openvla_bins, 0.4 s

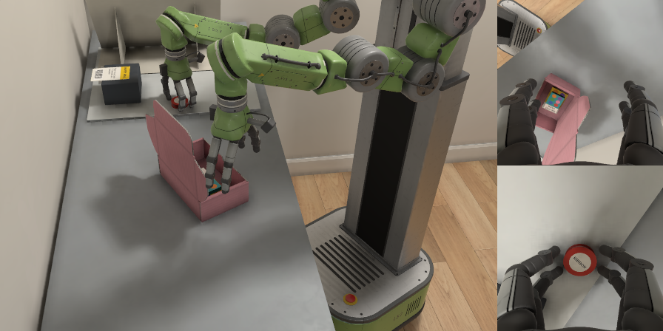R -210 -200 1762, 0 77 63, 56 53 -64, 58, tips 18 -37 147, 18 36 146, -18 36 146, -18 -37 146. L -31 -3 1227, 1 78 63, -43 57 -70, 126, tips 19 74 147, 18 -74 147, -18 -73 147, -18 74 147. Base. Camera 987, 0 -77 -63

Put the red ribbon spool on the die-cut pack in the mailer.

128 128 128 128 128 128 90 128 134 127 128 120 127 128 120 127 128 136 127 128 128 128 128 128 128 255 128 128 128 128 128 128 128 128 128 128 128 128 128 128 128
